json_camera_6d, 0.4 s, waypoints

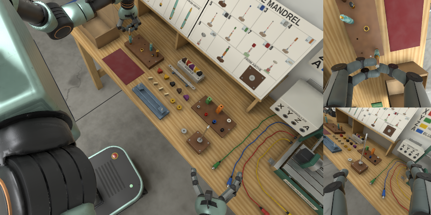R 178 222 715, 32 -61 72, 92 2 -40, 126, tips 0 -75 146, 12 74 147, -12 74 147. L -163 -388 1089, -9 42 90, -89 37 -26, 0, tips 0 9 130, 12 -9 132, -12 -1 128. Base. Camera 927, 4 -44 -90
{"right": {"position": [0.178, 0.222, 0.715], "rotation": [-0.230, -0.790, -0.568, 0.918, 0.017, -0.396], "gripper": 0.126, "thumb": [0.000, -0.075, 0.146], "index": [0.012, 0.074, 0.147], "middle": [-0.012, 0.074, 0.147]}, "left": {"position": [-0.163, -0.388, 1.089], "rotation": [0.443, 0.831, -0.338, -0.892, 0.370, -0.260], "gripper": 0.000, "thumb": [0.000, 0.009, 0.130], "index": [0.012, -0.009, 0.132], "middle": [-0.012, -0.001, 0.128]}, "base": [0.000, 0.000, 0.000]}

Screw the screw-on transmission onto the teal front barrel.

{"right": {"position": [0.178, 0.223, 0.715], "rotation": [-0.231, -0.790, -0.569, 0.918, 0.018, -0.397], "gripper": 0.126, "thumb": [0.000, -0.075, 0.146], "index": [0.012, 0.074, 0.147], "middle": [-0.012, 0.074, 0.147]}, "left": {"position": [-0.165, -0.384, 1.088], "rotation": [0.849, 0.503, -0.160, -0.522, 0.751, -0.404], "gripper": 0.000, "thumb": [0.000, 0.003, 0.127], "index": [0.012, 0.002, 0.125], "middle": [-0.012, -0.001, 0.127]}, "base": [0.000, 0.000, 0.000]}
